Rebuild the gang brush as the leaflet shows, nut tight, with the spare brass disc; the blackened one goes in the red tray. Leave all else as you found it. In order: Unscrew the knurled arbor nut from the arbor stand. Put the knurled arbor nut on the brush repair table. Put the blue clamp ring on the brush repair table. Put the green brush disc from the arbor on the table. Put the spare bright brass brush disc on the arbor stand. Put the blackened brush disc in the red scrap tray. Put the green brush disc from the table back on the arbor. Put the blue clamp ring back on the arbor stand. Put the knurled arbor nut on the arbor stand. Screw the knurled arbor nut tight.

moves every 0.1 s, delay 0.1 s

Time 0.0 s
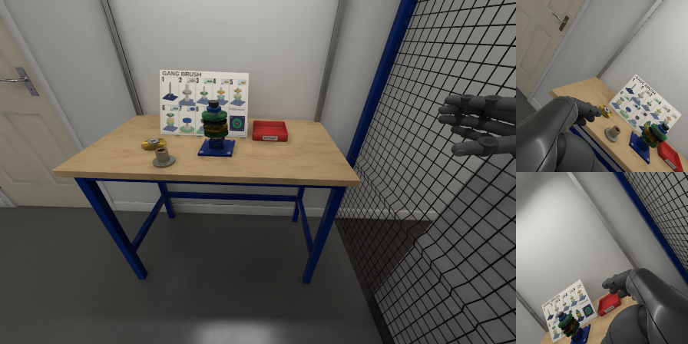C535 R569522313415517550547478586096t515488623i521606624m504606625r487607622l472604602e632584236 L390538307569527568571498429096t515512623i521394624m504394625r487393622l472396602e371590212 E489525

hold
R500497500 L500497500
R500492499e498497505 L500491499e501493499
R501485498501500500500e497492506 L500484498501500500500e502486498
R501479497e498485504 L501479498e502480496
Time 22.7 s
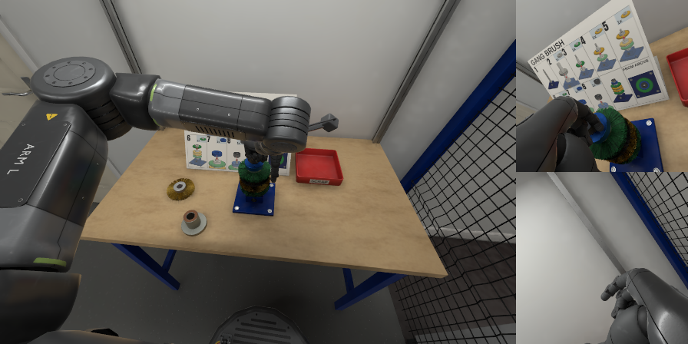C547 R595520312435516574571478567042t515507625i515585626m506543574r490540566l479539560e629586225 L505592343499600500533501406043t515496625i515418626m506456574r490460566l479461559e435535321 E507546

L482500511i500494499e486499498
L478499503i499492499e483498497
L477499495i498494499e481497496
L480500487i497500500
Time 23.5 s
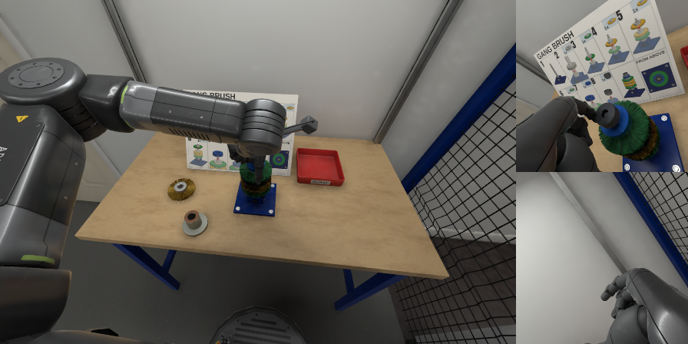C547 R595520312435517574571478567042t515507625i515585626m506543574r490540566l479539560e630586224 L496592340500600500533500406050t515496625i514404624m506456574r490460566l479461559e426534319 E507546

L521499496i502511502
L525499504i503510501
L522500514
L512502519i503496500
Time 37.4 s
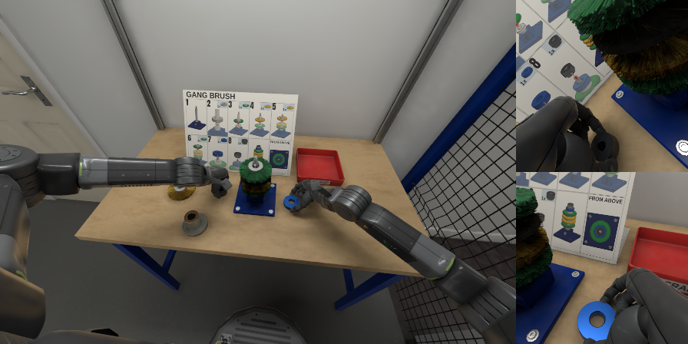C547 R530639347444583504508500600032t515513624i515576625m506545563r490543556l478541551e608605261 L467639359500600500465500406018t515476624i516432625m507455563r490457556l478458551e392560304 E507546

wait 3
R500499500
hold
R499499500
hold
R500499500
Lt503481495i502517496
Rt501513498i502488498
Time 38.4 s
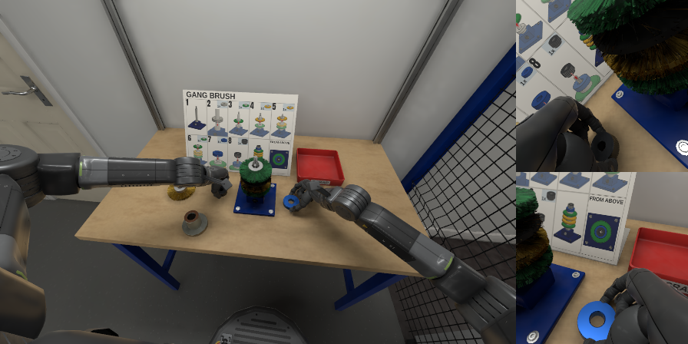C547 R529639347444583504508500600032t515513624i515576625m506545563r490543556l478541551e607605262 L467639359500600500465500406018t515476624i516431625m507455563r490457556l478458551e392560304 E507546

Rt500501500i500499500
Rt500499500i500501500
R500498499t500499500i500501500
R500497499
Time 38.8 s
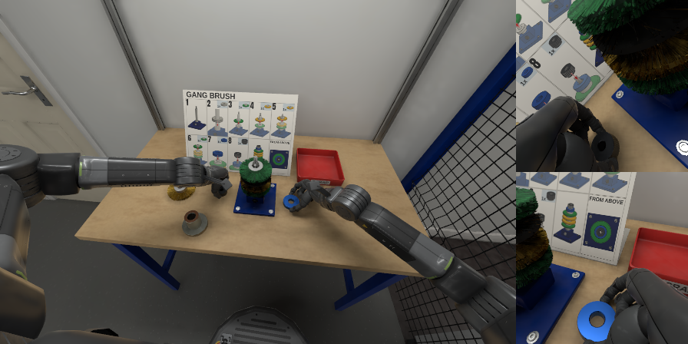C547 R529639347444583504508500600035t515511624i515578625m506545563r490543556l478541551e607605262 L467639359500600500464500407018t516476624i516431625m507455563r490457556l478458551e392560304 E507546

hold
R501493500
R501484500500499500500
R500472500500498500500
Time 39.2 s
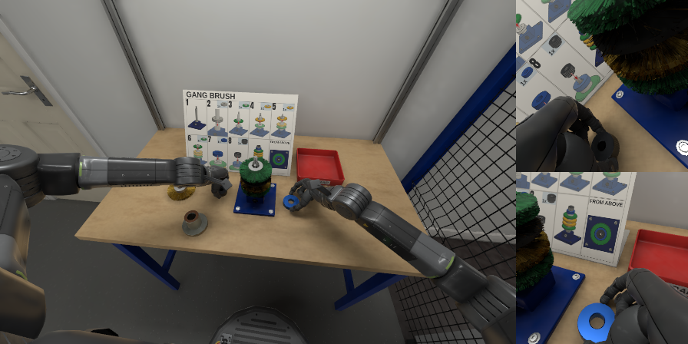C547 R529637347444583504508500600035t515511624i515578625m506545563r490543556l478541551e608604262 L467639359500600500464500407018t516476624i516431625m507455563r490457556l478458551e392560304 E507546

R500462499500497500500t500502500i500501500m500499504r500498504l500500502
R499453500500496500500m500498507r500499503l500499503
R497449500500495500500t500502500m500499507r500498507l501498506
R490449502500495499500m500500506r500499505
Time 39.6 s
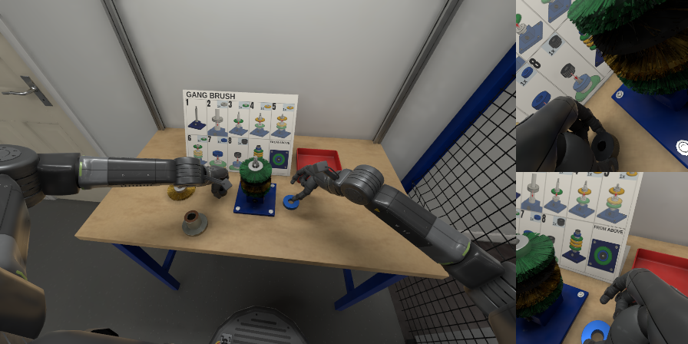C547 R529618348444583501502500600033t515513624i515579625m506543569r490541560l478540555e611596268 L467639359500600500464500407018t516477624i516432625m507455563r490457556l478458551e392560304 E507546

R480452503500495499500m500501504r500500504l500500503
R469459505500495500500r500500502l500500502
R461466507500495500500m500500502r500500502l500500502e471491534
R457473507500496499500e466493533
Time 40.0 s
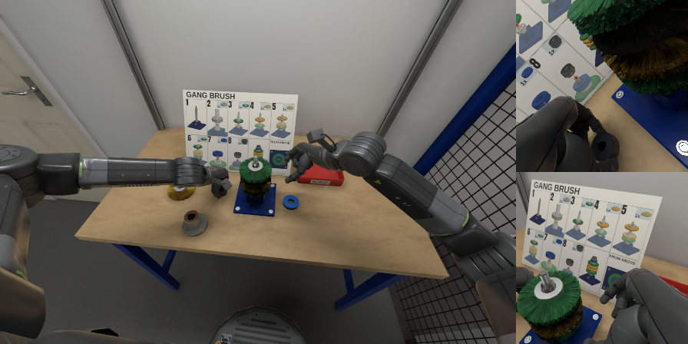C547 R517600350445583497495500600033t515513624i515579625m506544574r490541565l478539559e603590281 L467639359500600500465500407018t516477624i516432625m507455563r490457556l478458551e392560304 E507546

R458477506500496499500r500499501
R464483505500496500500 Lt501481495
R472489504500497500500
R482499503500498500500
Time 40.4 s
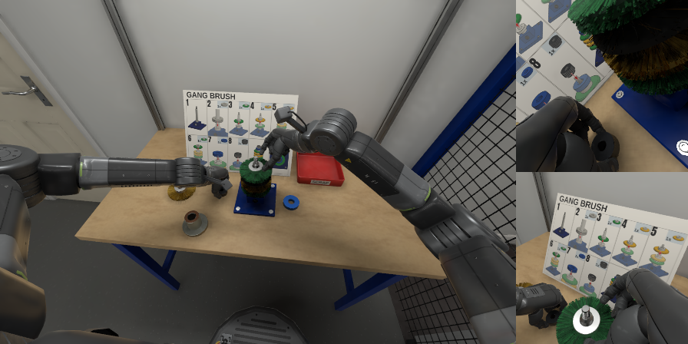C547 R502593352446584494490500599033t515513624i515579625m506543574r490540566l478540559e593587290 L467639358500600500464500407018t516477624i516432625m507455563r490457556l478458551e392560304 E507546

R492510501
R498518499500498500500
R501519499
R501514500
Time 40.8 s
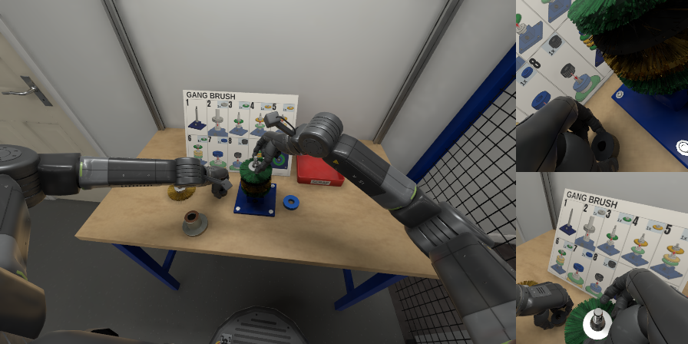C547 R499598353446584492487501599033t515513624i515579625m506543574r490540566l478540559e589588292 L467639358500600500464500407018t516477624i516432625m507455563r490457556l478458551e392560304 E507546

hold
Ri500501500
hold
hold
Rt500505500i500495500
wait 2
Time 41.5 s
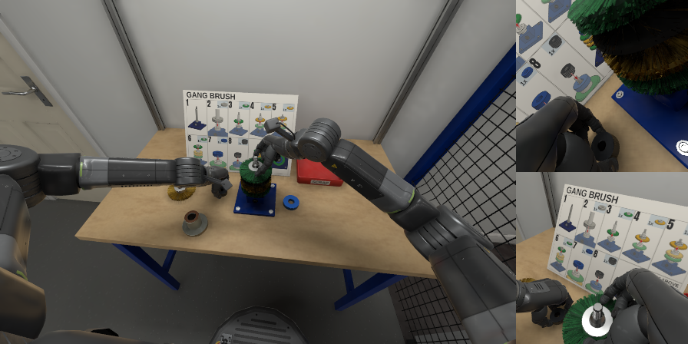C547 R499601353446584492487500599029t516516624i515576625m506543574r490540566l478540559e590589291 L467639359500600500464500407018t516476624i516432625m507455563r490457556l478458551e392560304 E507546

Rt499505500i500495500
Rt499500500
Ri500495500
Rt499504499i500497499
Rt500513498i501489498m500500498r500501498l500500499 Lt500481495
Rt501522495i502481495m500500497r500500497l501500497
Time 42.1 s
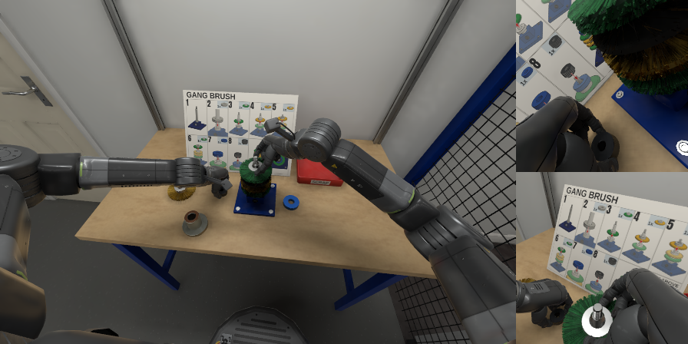C547 R499601353446584492487500599026t516517624i515572625m506543574r490540566l478540559e590589291 L467639359500600500464500407018t516476624i516432625m507455563r490457556l478458551e392560304 E507546

Rt501524494i502479494m500500497r500500497
Rt501524495i503478494m500500497r500500497l501501498
Ri503478494m500500497r500500497l500500498
Rm500500497r500500497l500500498
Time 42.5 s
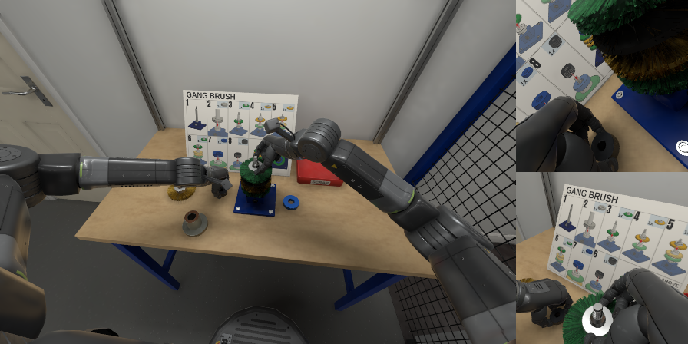C547 R499601353446584493487500599023t516519624i516571625m506543570r490540562l479540556e590590291 L467639359500600500465500407018t516476624i516432625m507455563r490457556l478458551e392560304 E507546

Rm500500497r500500497l500500498
hold
R500495499m500500497r500501498l500501498 Lt500489498i501510498
R500485499 Lt500499500i500501500
R500472499501500501500t502520496i502480495m500500497r500501498l500501498 L500500498t500501500i500499500
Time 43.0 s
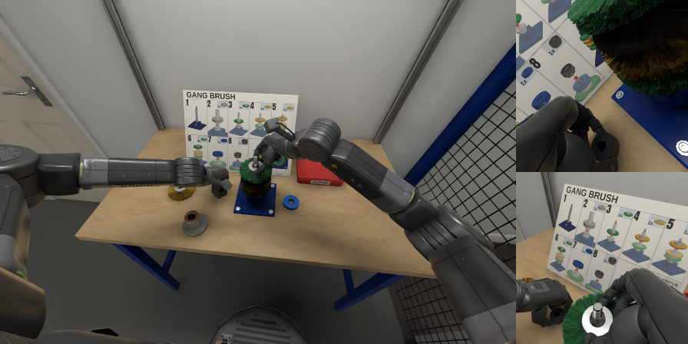C547 R499601353446584492487501599023t515520624i516572625m506543566r490540558l479540553e590589291 L467639359500600500465500407018t516477624i516431625m507455563r490457556l478458551e392560304 E507546

R501463499t503523495i503478494m500501498 L500499498t500501500i500498500
R502459499r499501499l500501499e496482511 Lt500502500i500498500
R502461498500501500500i502478494m500501499 L500498499t500502500i500498500
R504470494r499502499 L500495499500498499500t500507500i500492500m500501504r500501502l500501501
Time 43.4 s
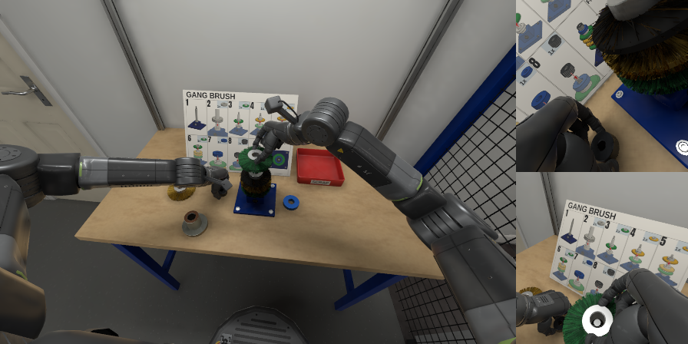C547 R499587353446584493487500599023t515519624i517571625m506544563r490541556l478542551e589583294 L467639358500600500465500406022t516479624i515429625m507455563r490457556l478458551e392560303 E507546

R510480488500501500500 L500490499501495498500m500502507r500502506l501502505
R517494481500501500500 L500486498502492496500m500502507r500501504l500501504
R523506475500502500500 L500482498502488494500m500500506r500503504l500501503
R528517470500502500500 L497481499502485493500m500500504r500501505l500500502
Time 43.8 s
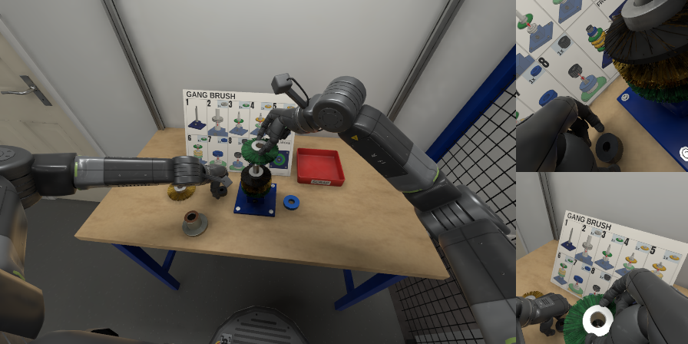C547 R502579348446584494489500599023t515520624i515572625m506545563r490543556l478542551e592579294 L467636358503600501471502404031t516485624i515421625m507457569r490459560l478460555e391560302 E507546

R530524468500502500500 L492484499502484492500
R531530467500502500500 L485489499502483491500m500500502r500499503l500500502e488500488
R530531467500502500500 L479495500502483491500
R529533468499502500500 L476498501502483492500r500500501l500500502
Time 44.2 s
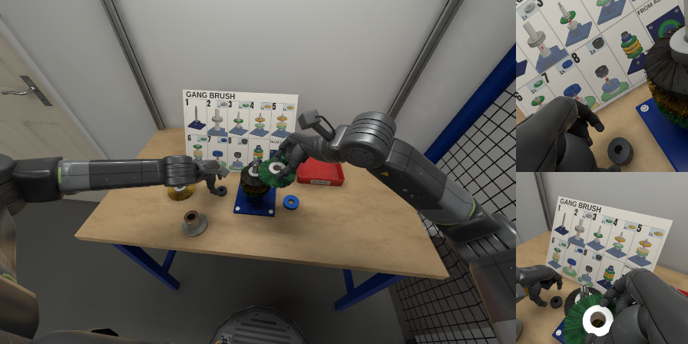C547 R514589336446584496492500600023t515520624i514572625m506545563r490543556l478542551e605586281 L463630358514599506495507400032t516486624i515421625m507457574r490460565l478460557e386560298 E507546

R526537471499502500500 L475500501502483492500
R522543476500502500500 L475499501503483492500l501500501
R515547483500502500500e512517460 L476500500503484492500l501501501
R509550489500503500500 L475500500502483492500
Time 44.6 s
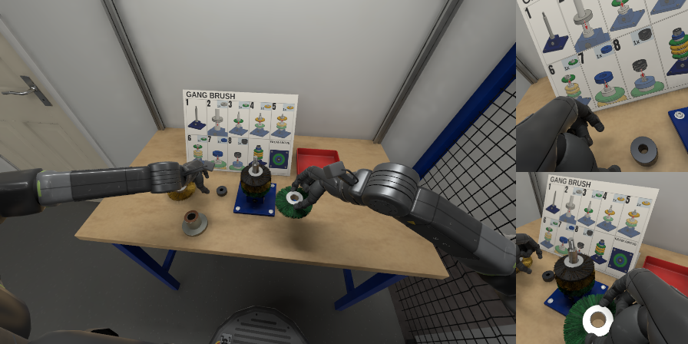C547 R525605324445584498496500600023t515520624i514572625m506545563r490543556l478542551e617592263 L453629360524596514520509403032t516486624i515421625m507457574r490460566l478460559e380562291 E507546

R504551495 L475500501502483491500
R501545498500502500500 L475499501502483491500
R500538499 L475500501502483492500
R500526500500501500500 L477500500502483492500
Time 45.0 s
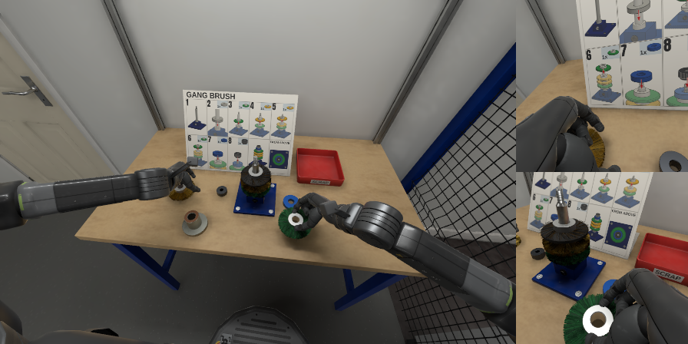C547 R527627322445584499499500600023t515520624i514572625m506545563r490543556l478542551e618599251 L442629361531592524545508411032t516486624i515421625m507457574r490460566l479461559e376563285 E507546

R501519500 L476500501503483492500
R501511499 L477500500502484492500
R501504499 L479499501502485493500e495498492
L482499500502487494500e497496495
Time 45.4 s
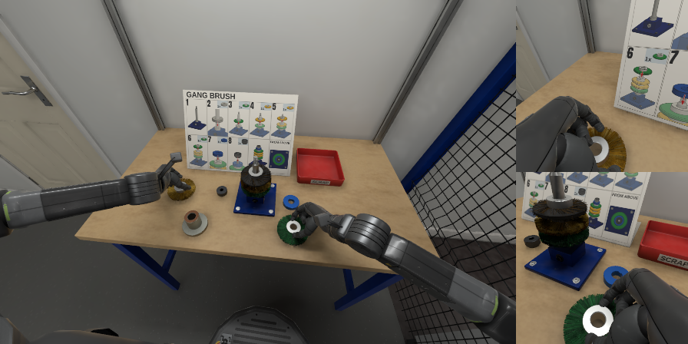C547 R527636322445584500500500600023t515520624i514572625m506545563r490543556l478542551e616603248 L432629361535587535566504425032t516486624i515421625m507457574r490460566l479461559e373564280 E507546

L487499500501491496500
L492499500501494497500
L497500500
hold
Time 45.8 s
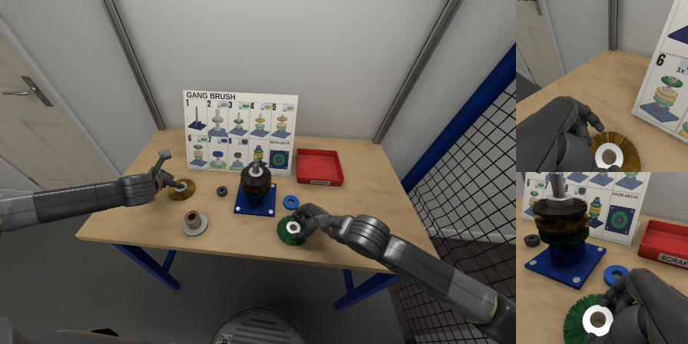C547 R527637322445584500500500600023t515520624i514572625m506545563r490543556l478542551e616603248 L426630362536583542577500436032t516486624i515421625m507457574r490460566l479461559e372563278 E507546

hold
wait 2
L502499500
hold
L502498500
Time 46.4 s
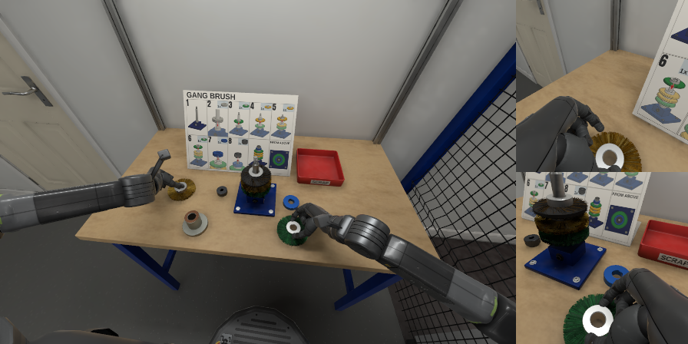C547 R527637322445584500500500600023t515520624i514572625m506545563r490543556l478542551e616603248 L426630362536583543577500436032t516486624i515421625m507457574r490460566l479461559e372563278 E507546

hold
hold
hold
Rt502513498i502487498 L503508499
Rt500501500i500499500 L505516499
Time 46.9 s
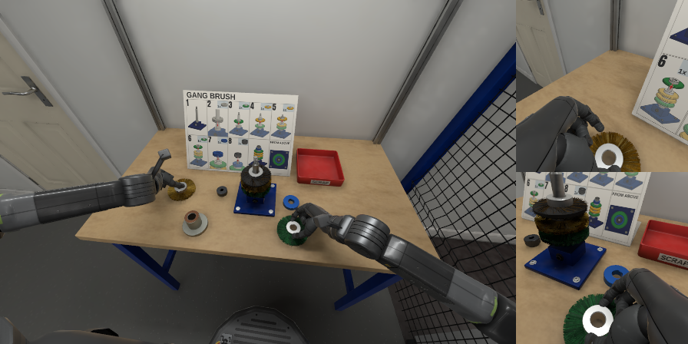C547 R527637322445584500500500600023t515520624i514572625m506545563r490543556l478542551e616603248 L427630362535583543577500436032t516486624i515421625m507457574r490460566l479461559e373564279 E507546

R501498500t500499500i500501500 L505519499
Rt500499500i500501500 L502515500
R500498500t500499500i500501500 L501509500
R500496500t500498500i500502500
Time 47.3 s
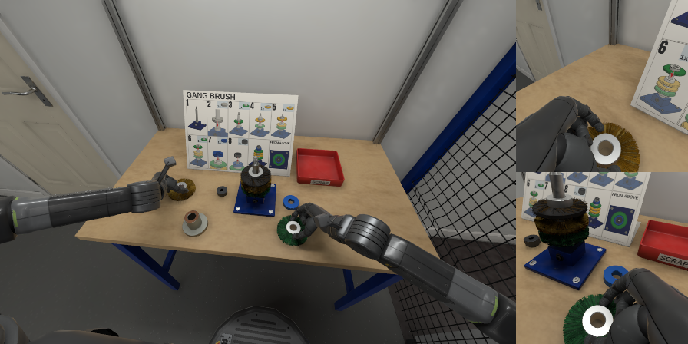C547 R527636322445584500500500600027t515517625i514574626m506545563r490543556l478542551e616603248 L428636362536583543577500436032t516486624i515421625m507457574r490460566l479461559e374566280 E507546

R500488500t500495500i500506500m500499504r500499502l500499501 Lt499500500
R501478500t500496500m500499506r500498506l501498505 L500501499
R501466500500499501500t500498500m500500506r500499504l500499503 Lt498501501i499500500
R500457500500498501500m500500506r501497504l501499505
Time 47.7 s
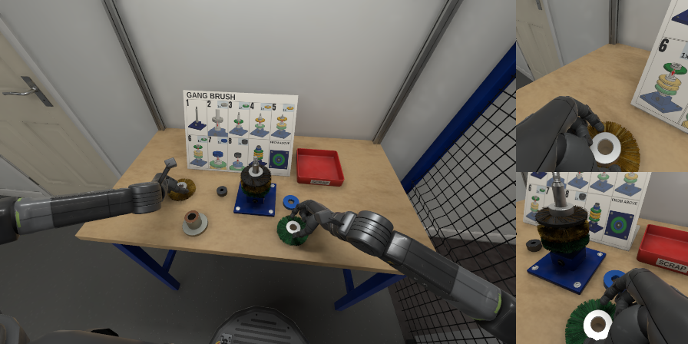C547 R527631322445584500500500600033t515513625i514579626m506544566r490542558l478541553e617601250 L428637362536583543577500436032t516485624i516420625m507457574r490460566l479461559e374567281 E507546

R499450502500498501500m500500505r501498504l501499504
R496449506499498501500t500501500m500500504
R489452513499497501500m500500502r500500502l500500502 Lt497502500
R482456520500497501500r499501501l500500501 Li499499500
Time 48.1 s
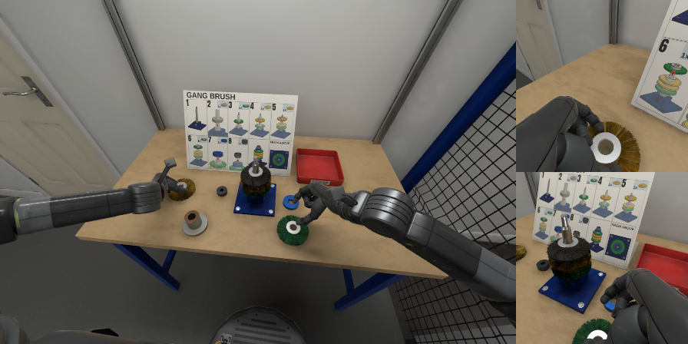C547 R527612323444583499498500600033t515513625i514580626m506544573r491539564l479539558e618594258 L428637362536583543577500436031t516485625i515420625m507457574r490460566l479461559e374567281 E507546

R475464527500498501500r499501501 Lt497503499
R471471531500498501500r500501501
R468475534500498501500 Li500499500
R468477535500498501500r500500501 Lt497502500
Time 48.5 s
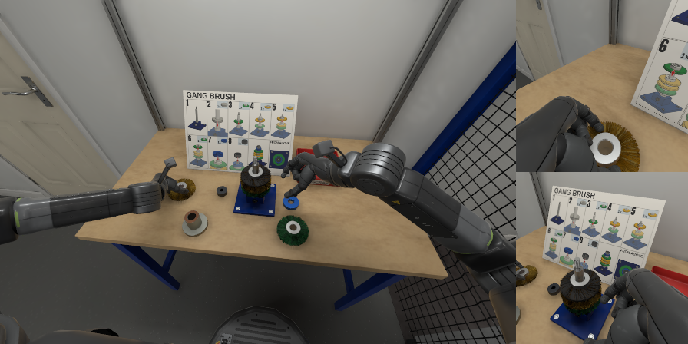C547 R517596333443582496494500600033t515514625i514580626m506544574r490540565l479539559e609590276 L428637362536583543577500436032t515486624i515421625m507457574r490460566l479461559e374567281 E507546

R470480533500498501500
R473484530501498501500
R479493524
R485505517501499501500
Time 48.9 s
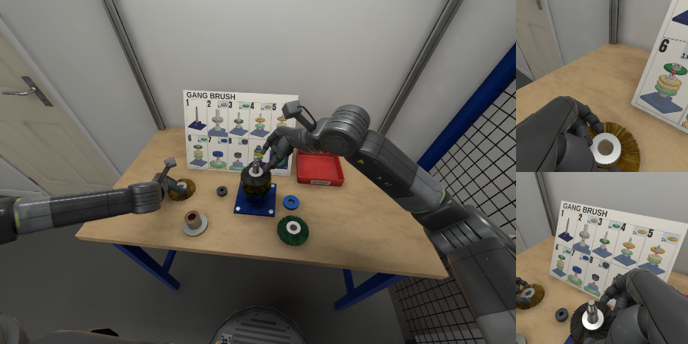C547 R503588347442581494490501600033t515514625i514580626m506544574r490540566l479539559e595585290 L428637362536583543577500436033t515487624i515421625m507457574r490460566l479461559e374567280 E507546

R492520510500499501500
R497532505500499501500e496519492 Lt497500501i500498501
R500535501500499501500e499522489
R500533500501499501500
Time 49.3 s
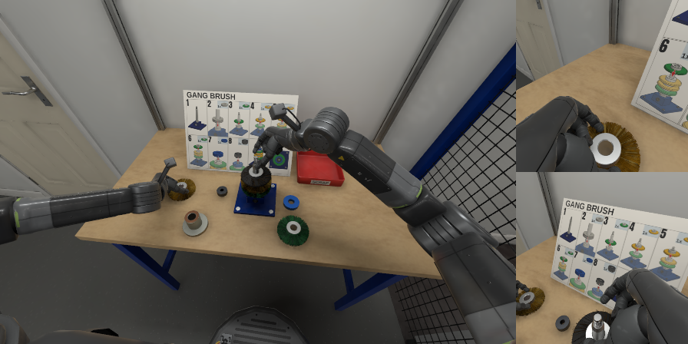C547 R499597353442581492488501599033t515514625i514580626m506544574r490540566l479539559e590591290 L428637362536583543577500436033t515487625i515420626m507457574r490460566l479461559e374567280 E507546

R501525500
R501518499 Lt498500499i500501499
R501509499500500500500 Lt500494499i501507499m500500499r500500499l500500499
R501503499 Lt500488498i501512498m500500497r500500497l500500497
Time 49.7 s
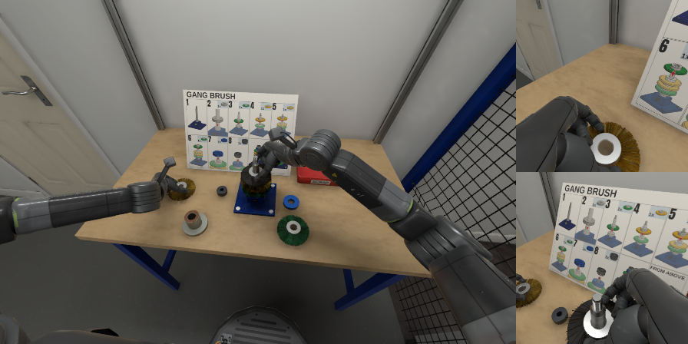C547 R498606353441581493487500599033t515514625i514580626m506544574r490540566l479539559e591594288 L428636362536583543577500436033t515486625i515420626m507457574r490460566l479461559e374566280 E507546

Ri501500500 Lt500487499i501511499l501500497
Lm500500497r500500497
Rt499503500i500497500 Lt499492499m500500497r500500497l501499498
R501501500t499505500i500495500 Lt500485497i501514497m500500497l500500498
Ri500495500 Lt500478495i502521495m500500497r500500497l500500498
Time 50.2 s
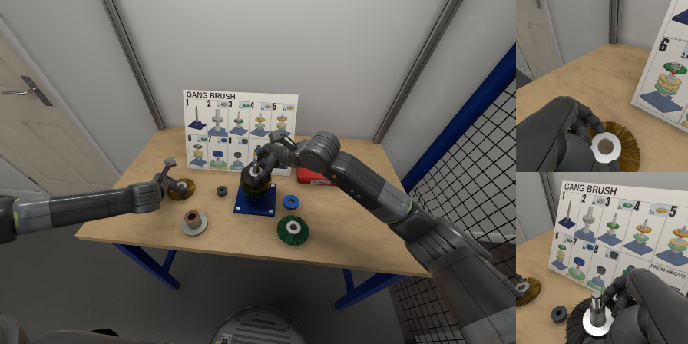C547 R499607353441580492487500599031t516515625i515579626m506544574r490540566l479539559e591594288 L428637362536583543577500436024t516481624i516426625m507456570r491460561l479461555e374567280 E507546

Rt499505500i500494500 Lm500500497r500500497l500500498
Rt499505500i500494500 Lt500477494i502522494m500500497l500499498
Ri500494500 Lm500500497r499499498l500499498
Rt499502499i500497499 Lm500500497
